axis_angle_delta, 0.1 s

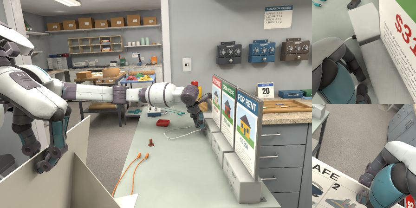R 489 -471 331, -13 1 -99, 98 -17 -13, 0, tips 23 44 152, 31 60 153, 7 62 154. L 940 359 32, 27 -25 -93, 1 -97 26, 0, tips 24 -44 132, 27 -69 135, 9 -56 78. Base. Camera 706 -830 517, -2 97 -25, 100 1 -5

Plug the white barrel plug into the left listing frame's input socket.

right position: 0.1 0.0 0.0; rotation: 0.10 0.99 0.02 0.1; thumb: 0.5 3.1 -1.4; index: -0.3 -2.0 -1.0; middle: -0.1 -0.9 -0.6
left position: 0.6 -0.3 0.0; rotation: 0.08 0.04 -1.00 0.3; thumb: 0.4 -1.8 -1.0; index: 0.4 1.8 -1.1; middle: 0.0 0.0 0.0
base: 0.0 0.0 0.0
